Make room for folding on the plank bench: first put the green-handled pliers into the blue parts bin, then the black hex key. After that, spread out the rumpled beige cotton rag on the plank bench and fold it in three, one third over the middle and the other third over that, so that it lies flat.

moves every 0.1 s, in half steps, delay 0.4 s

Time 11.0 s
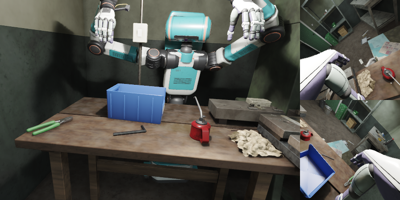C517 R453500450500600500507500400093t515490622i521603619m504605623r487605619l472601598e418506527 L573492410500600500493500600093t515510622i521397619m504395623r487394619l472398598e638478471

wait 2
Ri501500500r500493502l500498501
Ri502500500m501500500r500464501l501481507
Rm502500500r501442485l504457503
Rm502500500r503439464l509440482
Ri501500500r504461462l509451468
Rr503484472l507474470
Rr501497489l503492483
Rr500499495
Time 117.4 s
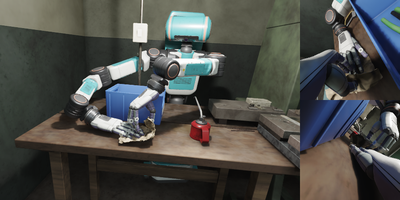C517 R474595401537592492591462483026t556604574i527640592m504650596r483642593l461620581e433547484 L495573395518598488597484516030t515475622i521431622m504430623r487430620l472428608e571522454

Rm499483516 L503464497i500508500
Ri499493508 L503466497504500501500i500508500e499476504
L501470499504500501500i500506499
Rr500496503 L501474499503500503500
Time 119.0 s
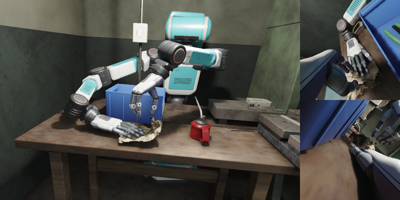C517 R474595401538592492591462483026t556604574i527640593m504650597r482641593l461620581e433547484 L496559395514599492598487516030t515475622i521430623m504430623r487430620l472428608e573515454

Rr500499501 L501500499
Rm500482516
Ri500493508
Rm500482517
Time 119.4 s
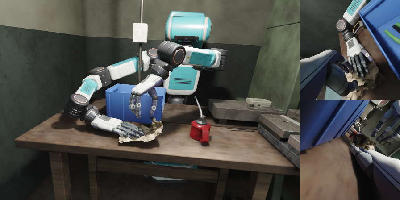C517 R474595401537592492591462483026t556604574i527640592m504650597r482641593l461620581e433547484 L495560395514599492598487516030t515475622i521430623m504430623r487430620l472428608e572515454

Ri500493508r500498501 Lt500501500i500499500m500499500r500499500l500499500
Ri500493507 L501500499501496501500t500505500i500495500m500496500r500495500l500495499
Rr500497502 L504500498501492501500t500508500i500492500m500492500r500492500l500492499
L510498495501486501500t500510500i500490500m500490500r500490500l500491498
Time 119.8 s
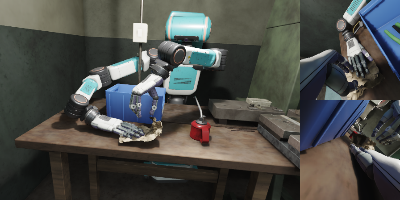C517 R474595401537592492591462483026t556604574i527640592m504650596r482642593l461620581e433547484 L496560395514599492598487516030t515475622i521430623m504430623r487430620l472428608e572515454

Rr500497503 L515494495503478503500t500508500i500492500m500492500r500492500l500492498
Ri499493508m500481517 L524494492502470504500
L527494492502468504500t500503500
L527494492502466504500
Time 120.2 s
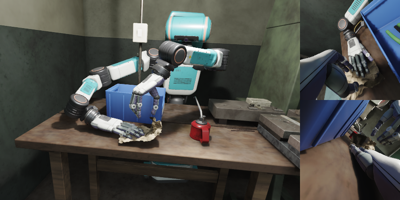C517 R474595401537592492591462483026t556604574i527640592m504650596r482641592l461620581e433547484 L496559395514599493597488520042t515480622i521424623m504424623r487424620l472422607e574515453

Rm500481517r501498503 L527496492502464504500e538478495
Rr501498504 L527500492502464504500e535478497
L527502492502466504500e532486498
L529504492500466503500e535498497
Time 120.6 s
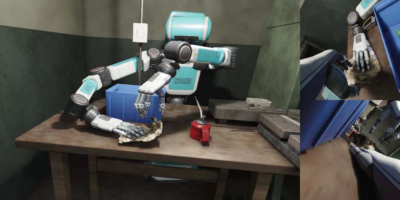C517 R474595401537592492591462483026t556604574i527640592m504650597r482641592l461620581e433547484 L502558394512599497591490541054t515487622i521418623m504418623r487418620l472416606e582513451

L531504491500464503500e531506496
L529504492502464504500e528512496
Ri500494507r500498502 L529504492502466504500e527508498
Rm500481518 L528506491500466503500
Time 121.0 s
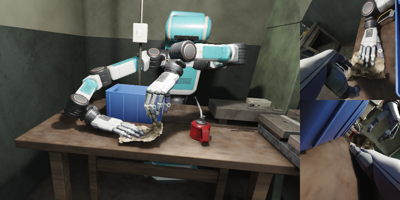C517 R474595401537592492591462483026t556604574i527640593m504650597r483641593l461620581e433547484 L508557392509600501577493564055t515487622i521418623m504418623r487417620l472415606e591509450

Rr500497503 L527506492500464503500
Ri500495506r500497503 L524508492500466503500
Ri500494507m500482517 L521512492500470503500
Ri500495506m500481518 L515526495499474501500
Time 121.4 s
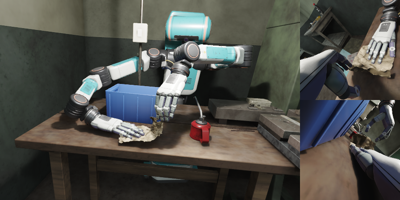C517 R474595401537592492591462483026t556604574i527640592m504650597r483641593l461620581e433547484 L514558391506600503560494580055t515487622i521418623m504418623r487417620l472415606e597510450

L511546497500480500500
L503558497500484500500
Rm500479518 L493558499500486500500e483520498
Rm500481517 L483544501500490500500e479520499
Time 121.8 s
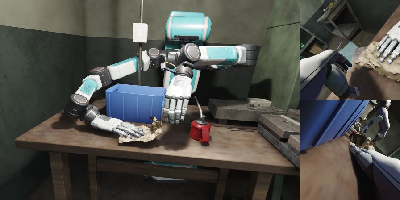C517 R474595401538592492591462483026t556604574i527640593m504650597r483641593l461620581e433547484 L519560390502600503535496594055t515487622i521418623m504418623r487417620l472415606e600509450

Rm500479518 L472522501e473528499
Ri499495505m500481516 L463508501e469532501
Rr500498502 L459502503e465530503
Ri500495504m500481517 L462502503e465522503
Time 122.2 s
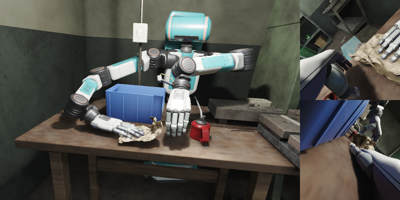C517 R474595401538592492591462483026t556604574i527640593m505650597r483641593l461620581e433547484 L519572389502600503523496597055t515487622i521418623m504418623r487417620l472415606e599514449

Ri499494506m500480518r500498503 L465502503
L466504501
Ri499493507 L472506501
L477510501
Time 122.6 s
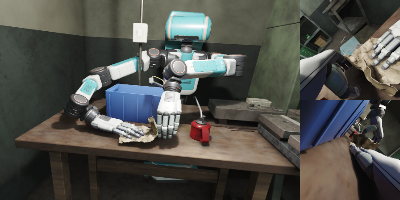C517 R474595401537592492591462483026t556604574i527640592m504650596r482641592l461620581e433547484 L511574390502600503522496597055t515487622i521418623m504418623r487417620l472415606e592520449

L480514501
Ri500494506m500479519 L483516501
Ri500493507 L489516498
L493512499
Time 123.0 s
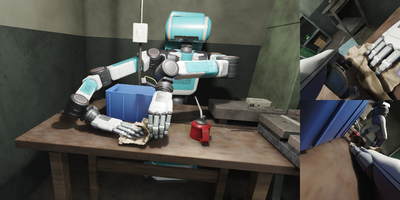C517 R474595401537592492591462483026t556604574i527640592m504650596r482642593l461620581e433547484 L505574391502600503522496597055t515487622i521418623m504418623r487417620l472415606e585522450

Ri500494507
hold
L500502497
Ri500493507 Li500502500m500501500
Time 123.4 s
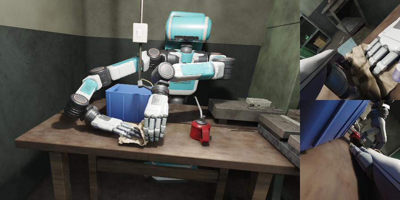C517 R474595401537592492591462483026t556604574i527639592m504650597r482641593l461620581e433547484 L502577391502600503523496597055t515487622i521418623m504418623r487417620l472415606e581524451

Ri500493508 L507498498t500496500i500505500m500504500r500504500l500504501
L517494499t500495500i500506500m500505500r500505500
L527486498i500506500m500506500l500505501
Ri500494507r500498502 L532482498m500505500r500505500l500505501
Ri500495506 L527476498500500500500
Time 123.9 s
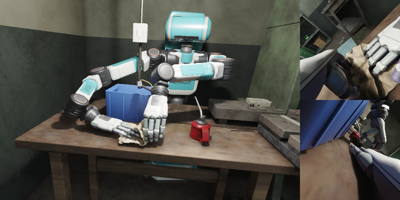C517 R474595401538592492591462483026t556604574i527639592m504650597r482641593l461620581e433547484 L502578391502600503523497597054t515487622i521419623m504418623r487417620l472416606e580524451

L514474500t500498500
L494478500t500498500e493482502
Ri500495505 L473488499t500497500e470486505
L460494501t500493499i500504500m500502499
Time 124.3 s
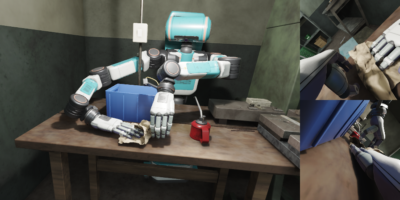C517 R474595401538592492591462483026t556604574i527640593m504650597r482641593l461620581e433547484 L508574391502600503522497597043t515483622i521425623m504425623r487424620l472422607e586523450

Ri500495506 L459500503t501481495i500511499m500506498
L462500503t500497500i500501500m500501500
L465502503t500505501i500496500m500498500
Ri500493507 L469504501m500496501
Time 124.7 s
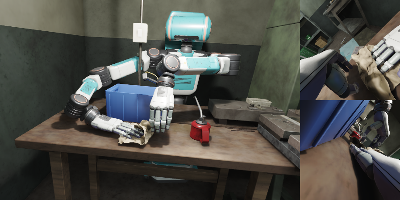C517 R474595401537592492591462483026t556604574i527640592m504650597r482641593l461620581e433547484 L505570391502600503523497597039t515480622i521426623m504426623r487425620l472423607e586519450

Ri500493508 L472506501
Ri500493507 L480504501
Ri500496505
Ri500493508m500478519
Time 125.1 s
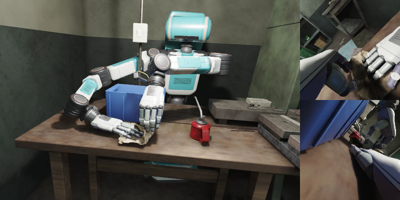C517 R474595401537592492591462483026t556604574i527640592m504650597r482641593l461620581e433547484 L497570392502600503522497597033t515475621i521428623m504427622r487425620l472423607e577520452

Ri500493507 L500502497
hold
hold
Ri500495505 L501506499
L501514499500498500500
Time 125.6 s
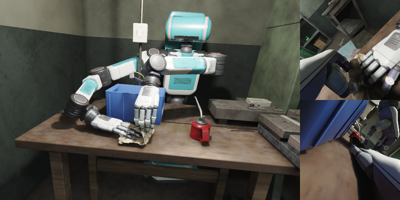C517 R474595401537592492591462483026t556604574i527640593m504650597r482641593l461620581e433547484 L494570392502600503522497597038t515479622i521426623m504426623r487425620l472423607e572521454

L504520498500494500500
Ri500496505 L507520498500492500500
L511518497500488503500
L515514495500484503500
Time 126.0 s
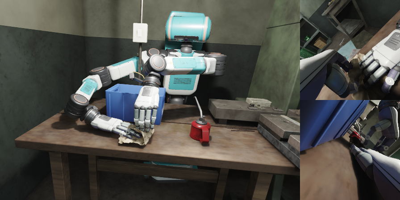C517 R474595401538592492591462483026t556604574i527640593m504650597r482641593l461620581e433547484 L494571392502600503522497597038t515479622i521426623m504426623r487425620l472423607e572521453

L516514498499484501500
L513514498500486500500
L511516497500488500500
Rr500499502 L508516497500492500500e503518500
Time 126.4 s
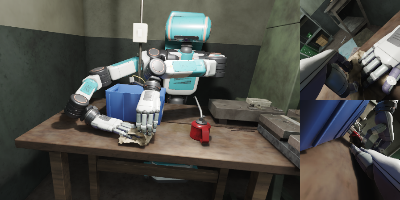C517 R474595401538592492591462483026t556604574i527640592m504650597r482641593l461620581e433547484 L495574392501600503516497599038t515479622i521426623m504426623r487425620l472423607e573523453

L506514500500496500500
Ri500495504
Rr500499501
Rr500499501
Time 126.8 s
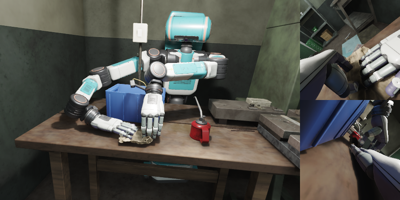C517 R474595401538592492591462483026t556604574i527640592m504650597r482641593l461620581e433547484 L498577392499600502505498600038t515479622i521426623m504426623r487425620l472423607e574524453

Ri500495505
Ri500496505r500499500 L500506497
Rr500499501 L500512497
L500516500
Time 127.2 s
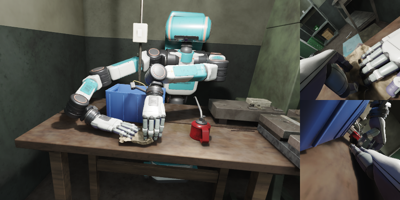C517 R474595401537592492591462483026t556604574i527640592m504650597r482642593l461620581e433547484 L499579392499600502503498600038t515479622i521426623m504426623r487425620l472423607e575526453

Ri500495506r500499501 L500520500503500500500
Ri500496506 L500522500m500499501
L500524500
hold
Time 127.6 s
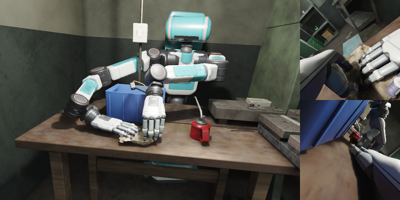C517 R474595401537592492591462483026t556604574i527640592m504650597r482641592l461620581e433547484 L499579391499600501504499600038t515479622i521426623m504427622r487425620l472423607e575527453

Ri500496505
Ri500493507 Lt500500501i500499501m500498502
Rr501499501
Ri500494506
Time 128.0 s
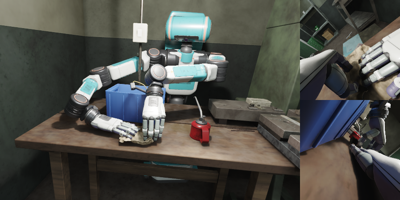C517 R474595401537592492591462483026t556604574i527640592m504650597r482641592l461620581e433547484 L499579391499600501504499600038t515479621i521426623m504427622r487425620l472423607e574527453

R493524502i500496505m501478519 L500528500
R487516502506500517500
R480506503508500518500r500499502 Lm500497502
R476498502509500517500i500497503r500500501
R479488499508500515500i501499501r499501499 Lt499499501i500498499
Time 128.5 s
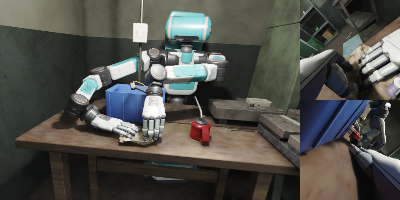C517 R474595401537592492591462483026t556604574i526640593m504650597r482641593l461620581e433547484 L499579391499600501504499600038t515479622i521427623m504427623r487425620l472423607e574527453

R486478495i501499500m500481515 Lm500496502
R498478490i500502497m500484512 Li500497499
R515486487i500503497m499490507 Lm501495502
R525498488m499493505 Li500500501
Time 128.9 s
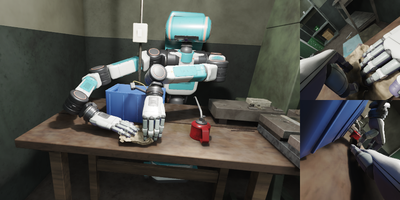C517 R471593402533594494593467482023t556604574i527638596m505647600r483640594l461620581e433545484 L499579391499600501503499600037t515479622i521427624m504427623r487425620l472423607e574527453

R525510491m499499501 L501526501
R517522494m499503498 Li500501500m500494502
R504532496i500501499m499505496 Lt499500500
R496534499i499500500m499504497 Li500501500
